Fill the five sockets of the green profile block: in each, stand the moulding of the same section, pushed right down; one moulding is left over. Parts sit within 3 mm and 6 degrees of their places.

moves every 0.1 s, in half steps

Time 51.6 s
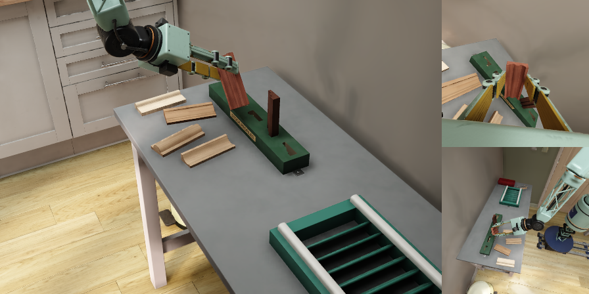C537 R496694599572555542569444455055e415539521

R526518563563542517500
R529516548563542517500
R525510532556536517500
R523508519548530514500
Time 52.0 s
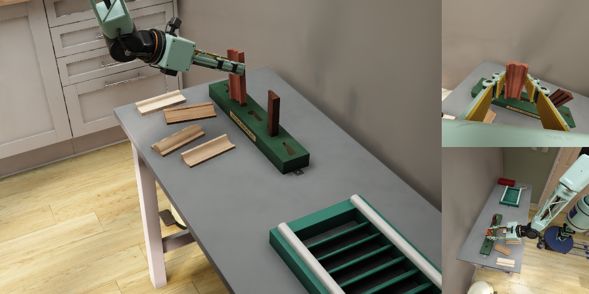C537 R502697611579546541552486416055e415551529

R516506510534522510500
R511506503521514505500
R504504500510506502500
R502504499
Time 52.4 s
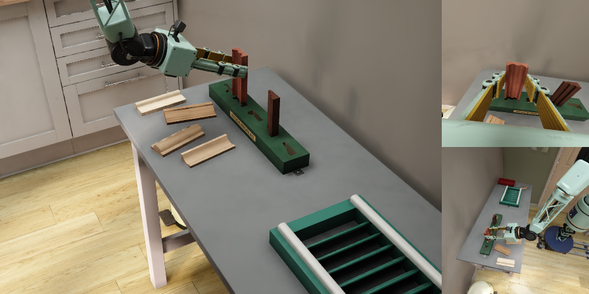C537 R504698612581543540544500410055e415555531

hold
hold
hold
R501502502
R501508502501500497500
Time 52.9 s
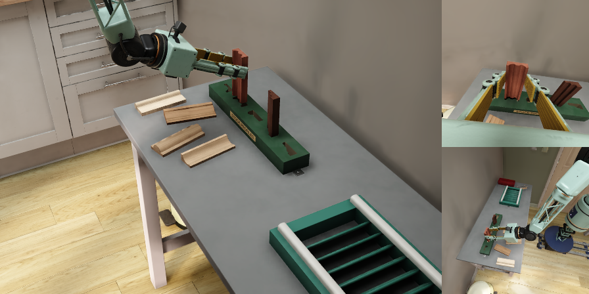C537 R504698612581543540544500410055e416555531

R502510499503500496500
R500512500
R500512500
R500512500
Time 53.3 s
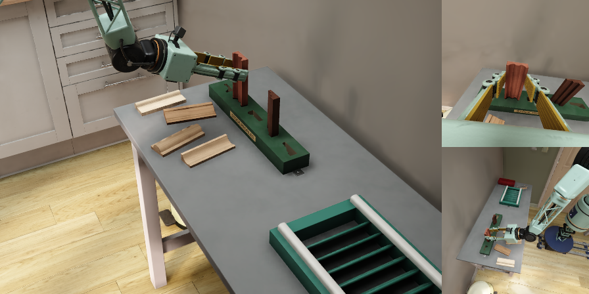C537 R504701612581541541545500410055e416558532

R500510500
R500510500
R500512500
R500514500
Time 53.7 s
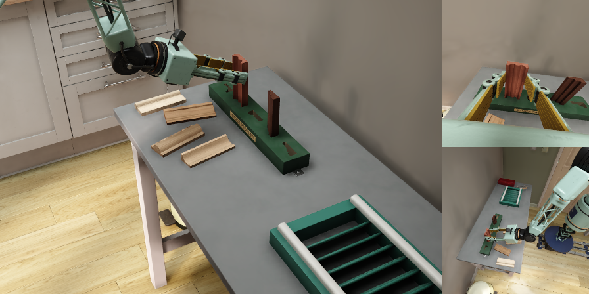C537 R504703612582541541544500410055e416560533

R500516500
R500516500
R500516500
R500516500
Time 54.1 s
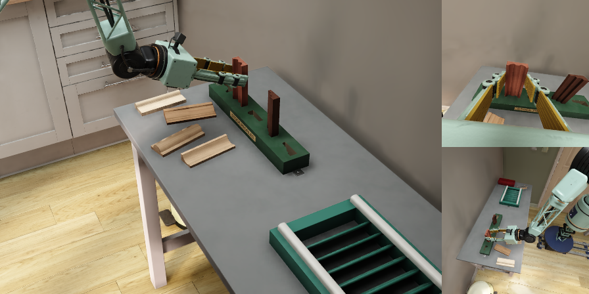C537 R504705612582541541544500410055e416562534

R502518499
R502516499
R500516500
R500516500
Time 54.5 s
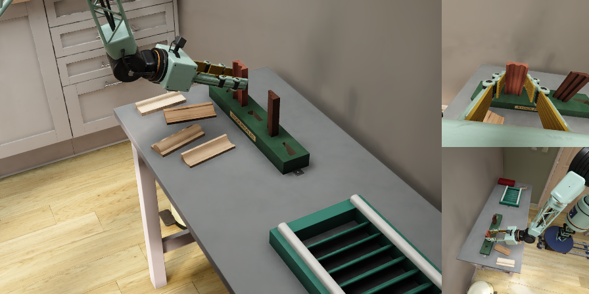C537 R504708612582541541544500410055e417564535

R500516500
R500516500
R500516500
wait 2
R502510499
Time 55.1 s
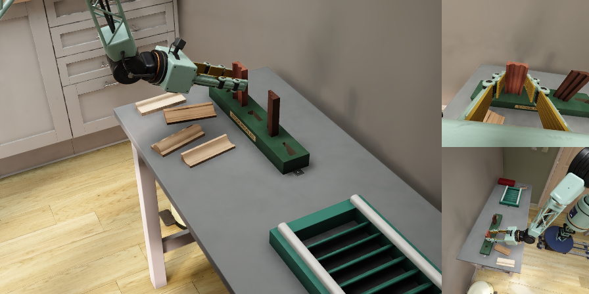C537 R504709612582541541544500410055e417566536

R502504499499500503512
R502502499
R500502500500500500500
R500502500
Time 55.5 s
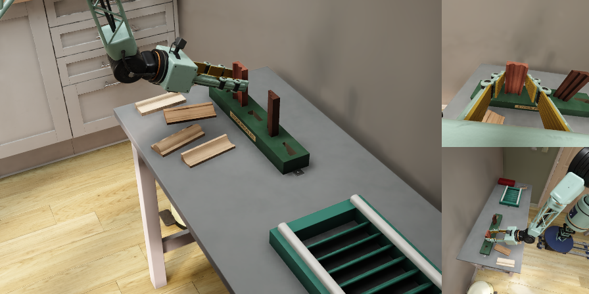C537 R504709612582541540544500410067e417565535

hold
hold
R499500498
R491498496498498501500
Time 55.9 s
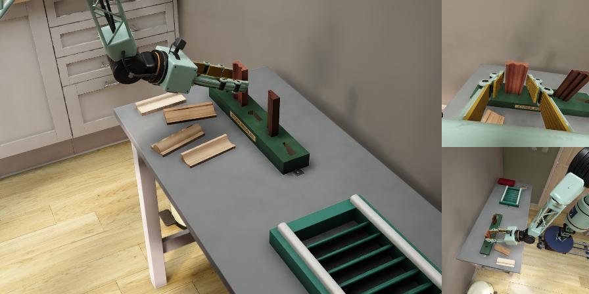C537 R504709611582541541544500410068e417565535

R479494490496498502500
R459492485493500504500
R440492484488504506505
R416498485481510512500
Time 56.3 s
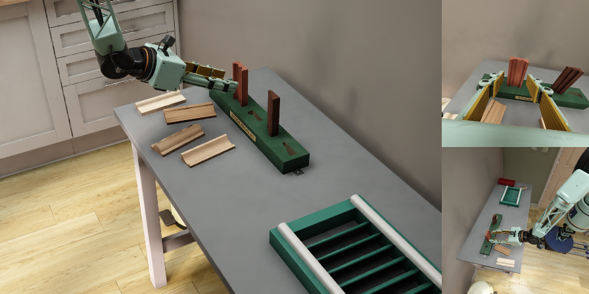C537 R494708608580546538544496410068e412560535

R402504487478514518500
R402516496477516525500
R410526503479516529500
R422534510483516533500
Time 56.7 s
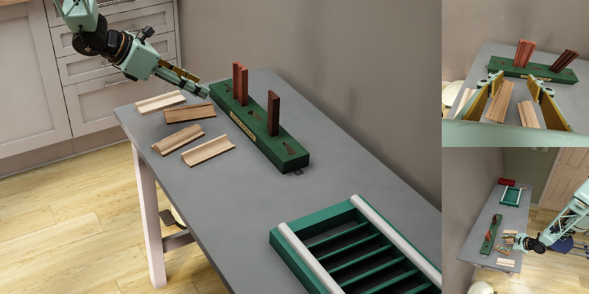C537 R475712608574563522536489407073e398553536

R436536510490516537500
R448538508493516539500
R459540508497514542500
R467538506501512542500
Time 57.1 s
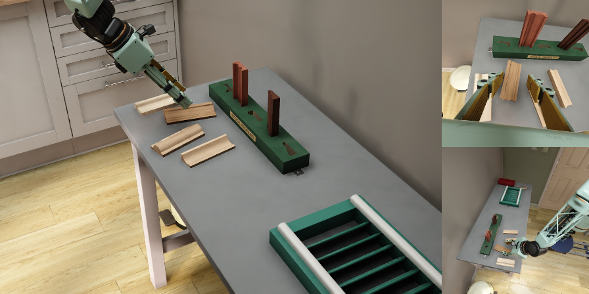C537 R464719609557581511528494404073e397553536

R479528504504510534500
R488520504506506524500
R493510504503502514500
hold
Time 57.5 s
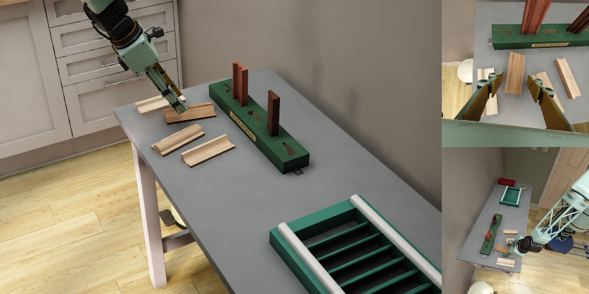C537 R462723610546588511524499403073e402553535

hold
R502500499501500502500
hold
R500508500
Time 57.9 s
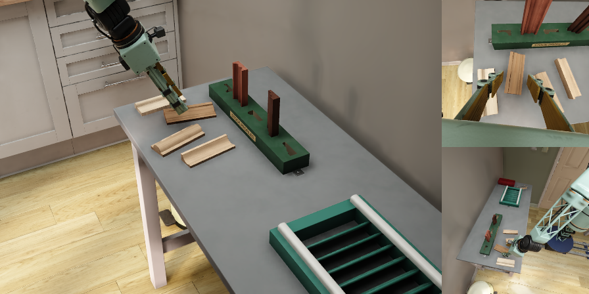C537 R462723610545588511524500403073e403552534

R500516500
R500524500
R502528499
R500526500
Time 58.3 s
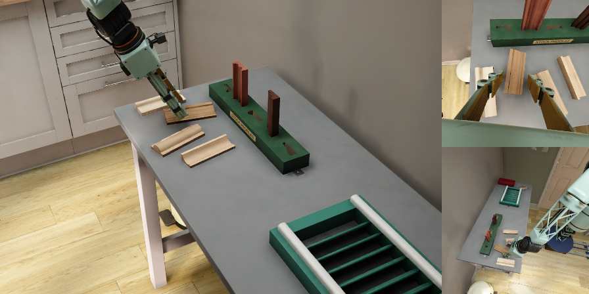C537 R462727609545589511524500403073e403556536

R500524500
R499518498
R500514500
R500508500
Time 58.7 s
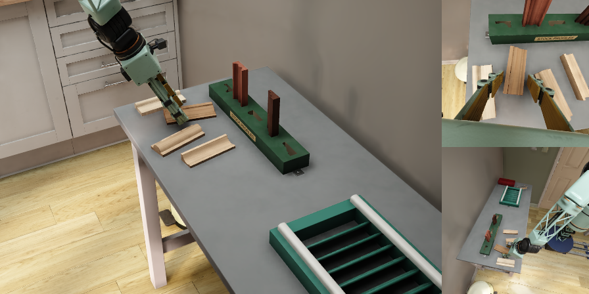C537 R462732609545589511524500403073e404559537

hold
hold
R500498500503500501471
R500500500
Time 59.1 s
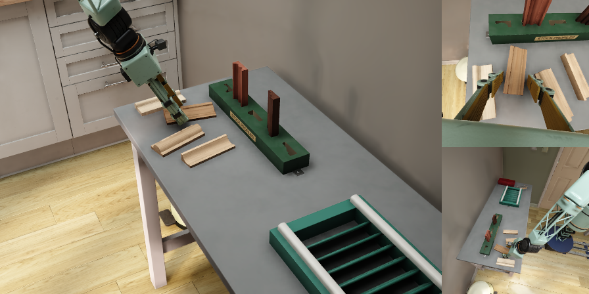C537 R462732609545588512524501403072e404559537

R500500500500500500500
hold
hold
hold
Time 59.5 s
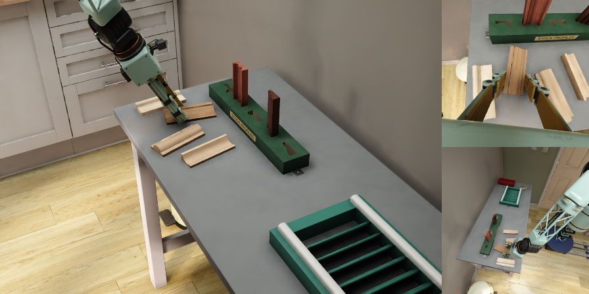C537 R462732610545588512524500403055e404559537

hold
hold
R500496500500498500500
R502492499497494499500
R501484497492484493500
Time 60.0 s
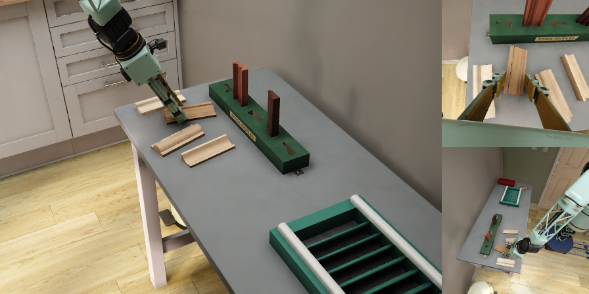C537 R462732609545588512525500403055e404558537

R502476495486472489500
R503466487477458482500
R506460477469448478500
R508454467465444475500
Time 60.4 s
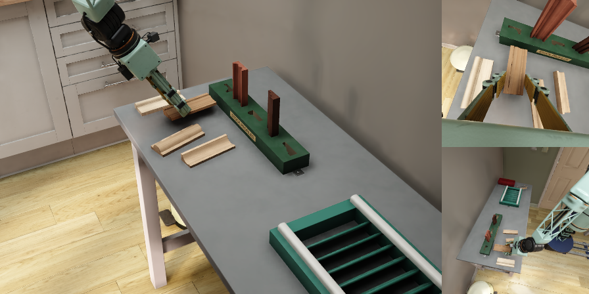C537 R463725607551585513552481417055e401553535

R511450456460444474500
R516450447458444474500
R521452440456444475500
R525454431454446476500
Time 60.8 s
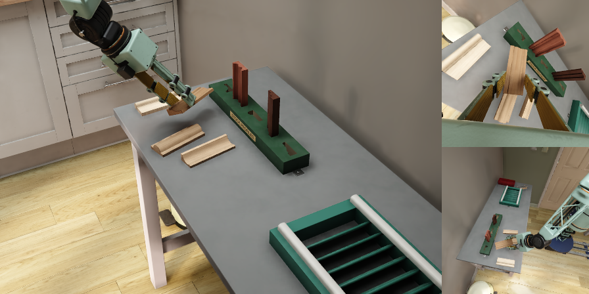C537 R466714596560579514575450456055e399544531

R528454427454448476500
R532456423454450476500
R536458421454452476500
R542462420453454479500
